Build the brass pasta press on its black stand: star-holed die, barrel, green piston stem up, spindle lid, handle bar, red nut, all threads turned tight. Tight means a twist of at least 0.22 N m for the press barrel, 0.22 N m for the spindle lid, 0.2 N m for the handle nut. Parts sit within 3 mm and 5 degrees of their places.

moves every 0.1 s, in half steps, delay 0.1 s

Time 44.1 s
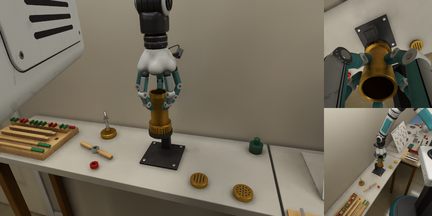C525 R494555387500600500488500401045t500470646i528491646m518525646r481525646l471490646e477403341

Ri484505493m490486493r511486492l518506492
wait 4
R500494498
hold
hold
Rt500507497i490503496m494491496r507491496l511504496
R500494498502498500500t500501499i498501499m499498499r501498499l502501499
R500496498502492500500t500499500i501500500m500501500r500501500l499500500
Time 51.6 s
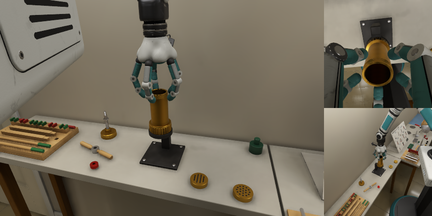C525 R494548387500600500521500402064t500460646i537487646m524532646r477533646l462489646e476399337

R511474496500494500500
R522478495500488500500m499500500
R532480495500480500500
R541482493500476500500
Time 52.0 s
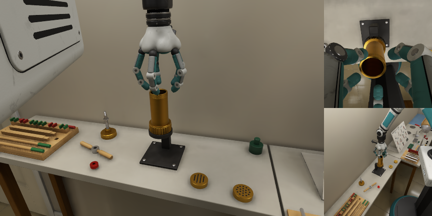C525 R497542387500600500528500404064t500460646i538487646m524533646r477533646l462488646e476396334

R550486493500472500500
R554492497500470500500
R554498497500468500500
R557508498500468500500
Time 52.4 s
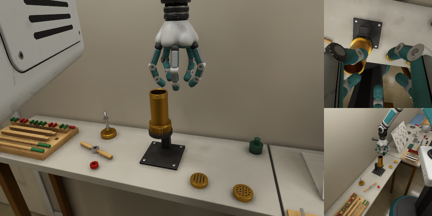C525 R508540386500600500548500412064t500460646i538487646m523533646r477533646l462488646e480395332

R561518497500468500500
R566526500500466500500
R570534501500464500500
R574544503502460498500
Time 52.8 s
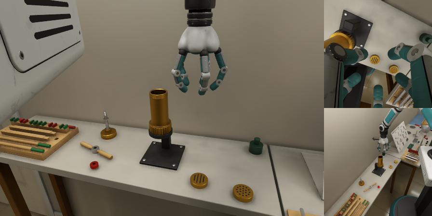C525 R522545387499600500569500428064t500460646i538487646m523533646r477533646l462488646e488401333

R580550501502458498500
R582554501500456500500
R580556503500456500500
R579554504502458498500
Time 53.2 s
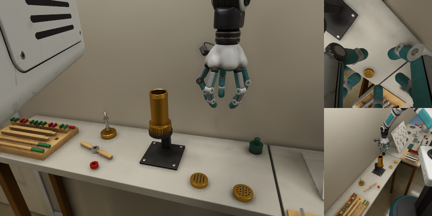C525 R540557388499600499589500454064t500460646i538487646m523533646r477533646l462488646e499413337

R574550503502460498500
R566544502502464500500
R558538504500468500500
R552534505500472498500
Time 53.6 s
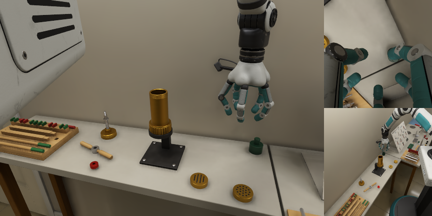C525 R556568389499600500598501482064t500460646i538487646m523533646r477533646l462488646e509428339

R546532503502478498500
R537530500502482500500
R527528500502486500500
R516526501500492498500
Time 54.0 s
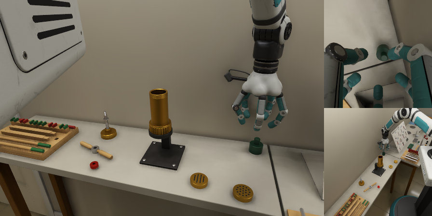C525 R566576390499600500600501498064t500460646i538487646m523533646r477533646l462488646e515440339

R508520500500496498500
R502512500
hold
hold
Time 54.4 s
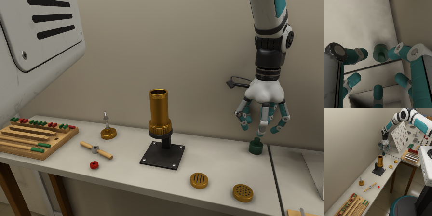C525 R568580390500600500600500501064t500460646i538487646m523532646r477533646l462488646e516446339

Rm501500500
Rm502500501
hold
hold
R498496500
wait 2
R500512502500498500500t500501500m499498500r500499500l501500500
R503530505t500504500i496502500m497495499r502496500l504501500
R505544505t500508500i493503500m496493499r504493500l508502500
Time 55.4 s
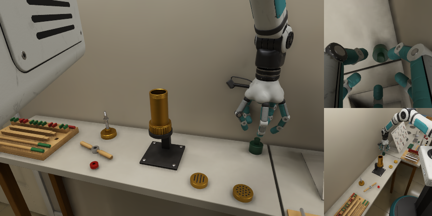C525 R568580390500600500600500501064t500460646i538487646m523532647r477533646l462488646e516447339

R505550505t500510500i491504501m495492500r506491500l510503500
R503544503t500510500i491504500m498496500r507491500l510503500
R498530502t500504500i496502500m499496500r503496500l504501500
R498514500i499501500m501499500
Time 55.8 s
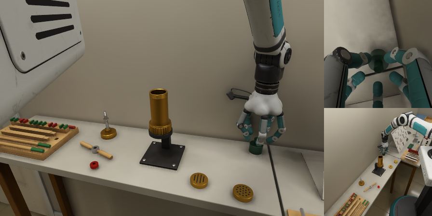C525 R569591391500600500600500502042t500471646i528490647m516523646r482524647l471491646e517457340

Rt500503499i495502498m498495498r503496498l505502498
Rt500508497i489504495m494490496r507491495l511504495
R498498498t500512495i483506492m491486492r510486492l517506492
Rt500510495m492488493r509488493
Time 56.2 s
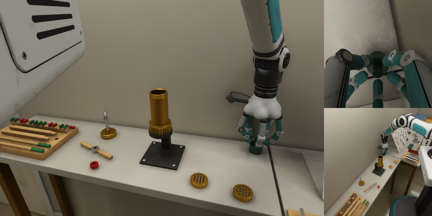C525 R570593391500600500600500502031t500476645i522493645m513518644r486519645l477493645e517459340

Rt500494503i508497504m506507504r495506504l493497504
Ri513496507m508512507r492511507l489496506
R499498496t500491505i514496507m509512507r492511507l487496507
Rt500497501i505498502m503505502r497504502l495499502
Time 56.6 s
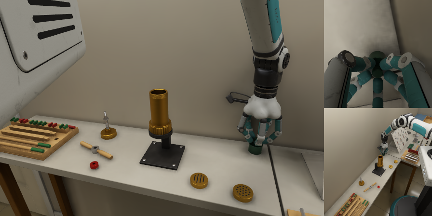C525 R569593391500600500600500502023t500479644i518494643m511515643r489515643l482494643e517459340

R497498497i500500499m500501500l500501500
Rm499499499r501499499l502501499
hold
Rt500503500i497501500m498496499r503497499l504501499
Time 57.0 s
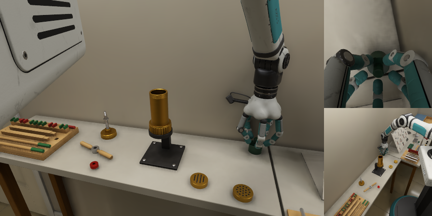C525 R569593391500600500600500502037t500474646i525492646m516522647r484521647l475492647e517459340

Rt500507501i493502501m496494500r505494500l507502500
Rt500510500i490503500m494492500r506492500l510503500
Rt500511500i489504500m493491500r506491500l511503500
Rt500504498i494502497m497495497r503495497l506502497
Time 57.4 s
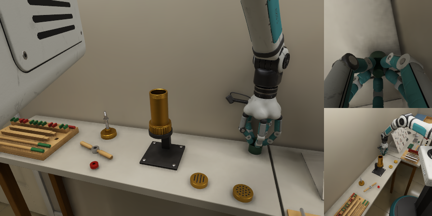C525 R569593391500600500600500502025t500480647i520494647m512517647r488517647l480494647e517459340

Rt500501500i499500500m499499500r501499500l502500500
Rt500503498i496501498m498496498r502497498l504501498
Rt500508496i489504495m493491495r506491495l511504495
Rt500513494i482506490m489485490r511485490l517506490
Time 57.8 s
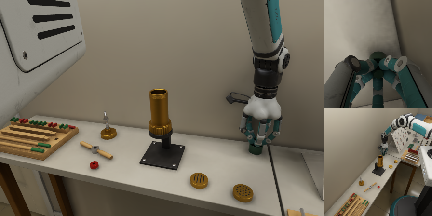C525 R569593391500600500600500502015t500485646i515495646m509513646r491513646l486495647e517459340

Rt500513493i482506489m489485489r511485489l518506489
R496488499m489485489
R491474498
R477456497
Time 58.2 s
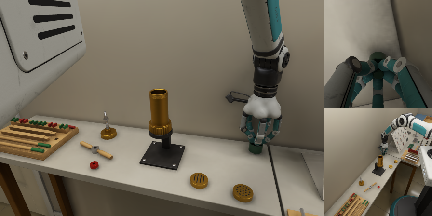C525 R569592391500600500600500502013t500486646i514496646m509512646r491512646l487496646e517458340

R452442494
R433430494
R423426494
R421426492
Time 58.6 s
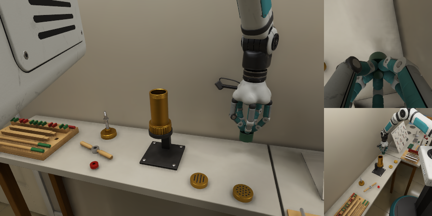C525 R558579391500600500600500502013t500486646i514496646m509512646r491512646l487496646e513442341

R421426492
R423426494
R423424496
R423424494
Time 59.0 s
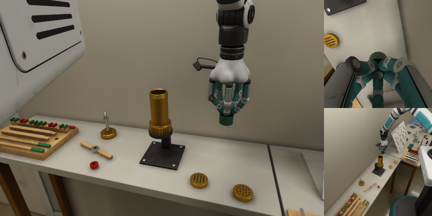C525 R541563389500600500600500502013t500486646i513496646m509512646r491512646l487496646e503422340

R425424494
R425424494
R425424494
R423426494
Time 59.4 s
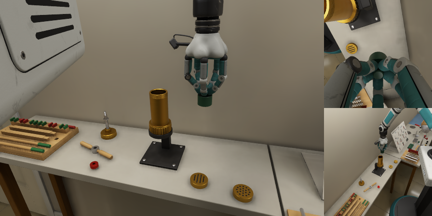C525 R524546388500600500600500502013t500486646i513496646m509512646r491512646l487496646e491405336

R419428495
R415438496
R411454495
R419472495
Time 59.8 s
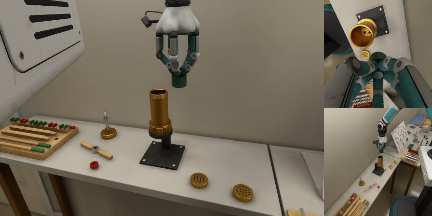C525 R505532388500600500600500502013t500486646i513496646m509512646r491512646l487496646e479392329

R438486497
R463494498
R485498497
hold
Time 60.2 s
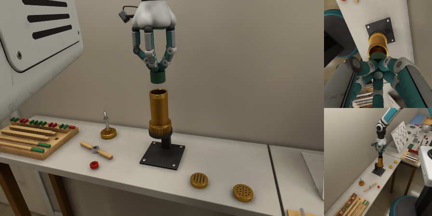C525 R493529387500600500600500502013t500486646i513496646m509512646r491512646l487496646e471388326

hold
hold
hold
R502498500
hold
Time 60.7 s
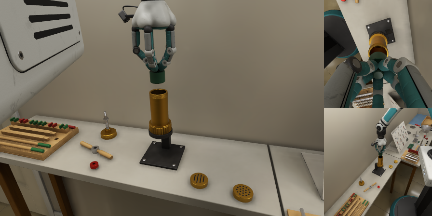C525 R493529387500600500600500502013t500486646i513496646m509512646r491512646l487496646e471388326

R502498500
hold
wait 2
R499514496
R499528496
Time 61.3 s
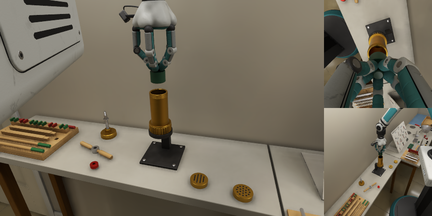C525 R494529388500600500600500502013t500486646i513496646m509512646r491512646l487496646e471388326

R499530496
R500526498
R499526496
R500524498
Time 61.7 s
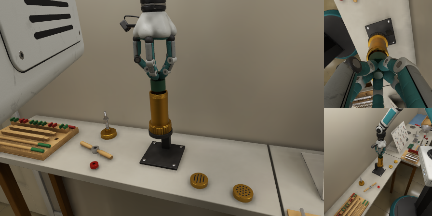C525 R493536387500600500600500502013t500486646i513496646m509512646r491512646l487496646e473391330

R500524498
R500524498
R502522498m488486489l517506489
R501520496
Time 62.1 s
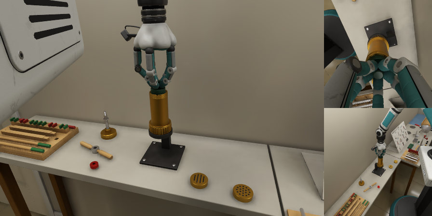C525 R493542387500600500600500502013t500486646i513496646m509512646r491512646l487496646e474395334

R499512496
hold
hold
hold
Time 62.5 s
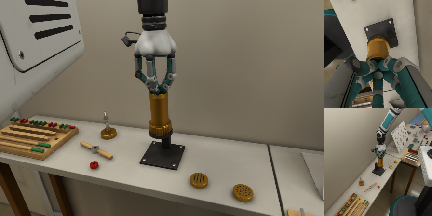C525 R493545387500600500600500502013t500486646i513496646m508512646r491512646l487496646e475396335

Rt500506497i491503495m494492495r506492495l509503495
Rt500499500i499500500m500499500r500499500l501500500
R502498498500498500500i501500500m500501500r500501500l499500500
R502496498m500501500r500501500
Rt500500499i500500499m500501499r500501499l500500499
Rt500499499i501500499r499501499l499500499
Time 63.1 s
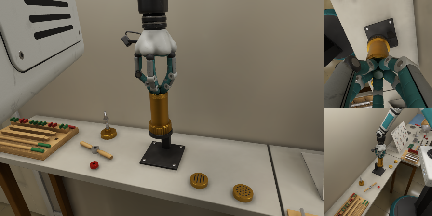C525 R493544387500600500600500503017t500485646i515495647m510514647r490514647l485495647e475396335

R500498498500498500500t500495499i505498499m503504499r497504499l495498499
R500496500t500491501i509497500m505507500r495507500l490497500
R496486501t500489501i511496501m507509501r493509501l489496501
R489476506502496500500t500488501i511496501m507510501r493510501l488496501
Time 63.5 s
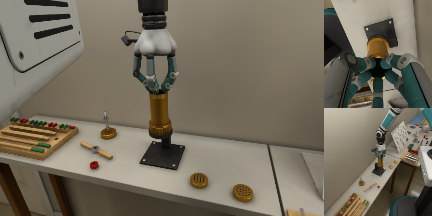C525 R493544387500600500600500504025t500480646i519494646m512517646r488517646l481494646e474396335

R468474521500480500500t500488500i511496500m507509500r493510500l489496500
R445478538500462500500t500489500i511496500m507509500r493510500l489497500
R427492552500450500500t500489500i512496500m507510500r493510500l489496500
R420510556500446500500t500489500i512496500m507510500r493509500l489496500
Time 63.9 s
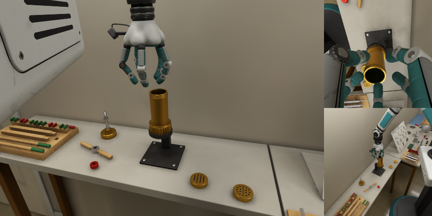C525 R484539394500600500597500524057t500463646i534489646m521529646r479530646l466489646e470394335

R420528556500446500500
R425542553500448502500l495499500
R428550548500452502500m501501500
R430554548502454502500
